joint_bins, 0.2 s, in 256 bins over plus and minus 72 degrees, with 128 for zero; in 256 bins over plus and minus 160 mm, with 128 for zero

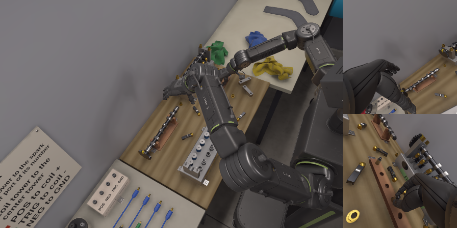R joints 94 68 -113 104 77 -35 16, 534 -295 38, 0 0 -100, 90 44 0, 1, tips 12 28 104, 15 48 105, 6 36 60, -8 34 54, -18 33 48. L joints 140 24 -119 87 104 -68 57, 565 85 374, 0 0 -100, -100 0 0, 81, tips 13 10 103, 18 -89 104, 3 -90 105, -11 -90 102, -24 -88 86. Torso joints 696. Base. Camera 275 560 1108, 33 -45 -83, -88 -46 -10

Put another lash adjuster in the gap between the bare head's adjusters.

130 129 130 130 130 125 127 0 128 129 128 128 126 129 128 128 126 128 128 128 128 129 127 128 128 128 128 128 128 128 255 128 128 128 128 128 128 128 128 128 128 128 128 128 128 128 128 128 128 128
